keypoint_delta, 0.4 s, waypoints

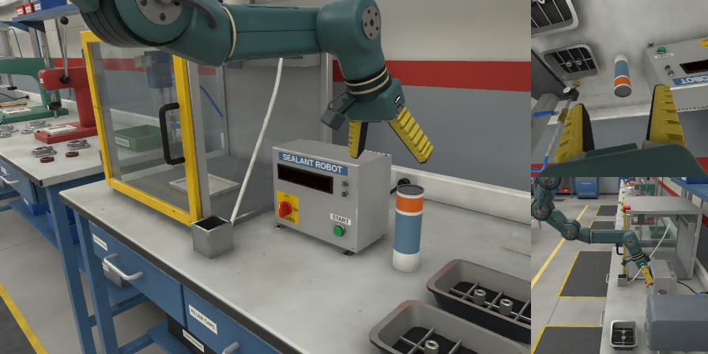R 201 200 680, 35 90 26, -73 9 68, 92. Base. Camera 443, -1 32 95, 100 5 0

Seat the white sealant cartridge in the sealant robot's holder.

R531566531493507487517487522
